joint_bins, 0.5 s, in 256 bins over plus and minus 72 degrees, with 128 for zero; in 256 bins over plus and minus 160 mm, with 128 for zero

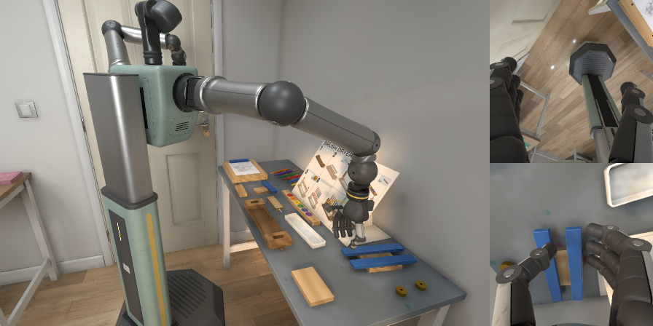R joints 79 111 -104 85 -65 6 20, 188 -726 78, 1 1 -100, 70 71 1, 37, tips 0 -28 145, 23 27 147, 0 27 147, -23 27 146. L joints -18 134 41 127 -73 41 -114, 398 276 394, 0 0 -100, 0 -100 0, 126, tips 0 76 145, 23 -74 147, 0 -74 147, -23 -74 147. Torso joints 776. Base. Camera -527 -842 575, 75 55 -36, 60 -80 1

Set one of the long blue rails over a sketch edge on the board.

127 124 128 122 128 130 127 74 128 128 128 128 128 128 128 128 128 128 128 128 128 128 128 128 128 129 128 255 128 128 128 128 128 128 128 128 128 128 128 128 126 128 128 128
